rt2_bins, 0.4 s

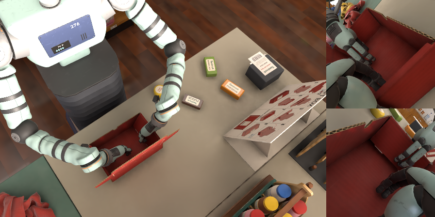R 467 -51 15, 0 0 -100, 0 100 0, 45, tips 12 11 104, 18 68 105, 4 68 105. L 460 94 35, -1 7 -100, -8 99 7, 39, tips 13 -13 105, 18 -63 105, 4 -65 105. Base. Camera 830 -90 1123, -36 25 -90, 55 83 1

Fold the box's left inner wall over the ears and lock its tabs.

0 128 128 128 128 128 128 126 128 128 128 128 128 128 128 128 128 127 132 122 128 128 128 233 129 120 126 128 136 126 128 134 127 128 128 128
